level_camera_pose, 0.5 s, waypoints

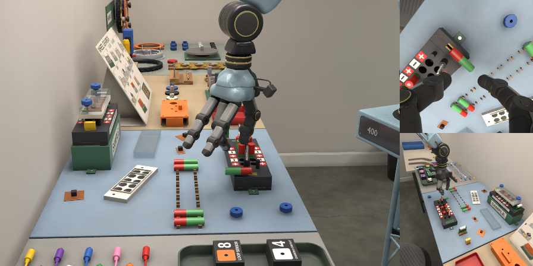R 84 429 1105, -2 100 -1, -70 -3 -71, 41, tips 0 -36 176, 30 125 157, 0 28 178, -30 125 157. Camera 558, 0 35 94, 100 0 0
R521607526498600499430497429041t500500500i500500500m500500500r500500500

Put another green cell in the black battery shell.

R518607526499600496494496400025t500510500i500499500m500493500r500500499
